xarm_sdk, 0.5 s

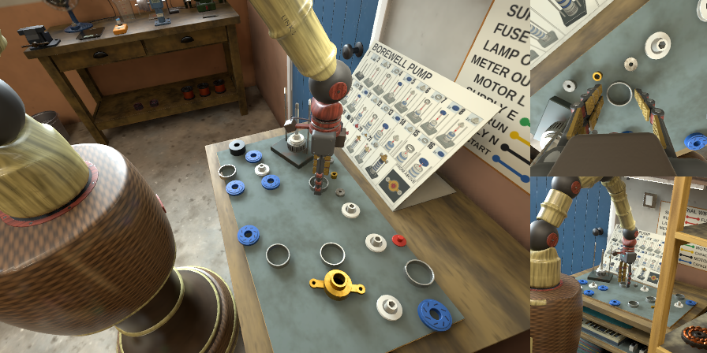R 587 -237 39, 0 0 -100, -77 -64 0, 66. Base. Camera 218 -561 555, 36 59 -72, 81 -58 -8
arm.set_servo_cartesian([586.9, -237.1, 38.8, -179.8, -0.2, -50.0])
arm.set_gripper_position(427)
base.move(0.0, 0.0, 0.0)

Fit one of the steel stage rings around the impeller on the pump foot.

arm.set_servo_cartesian([586.8, -237.1, 39.4, -179.8, -0.2, -50.0])
arm.set_gripper_position(305)
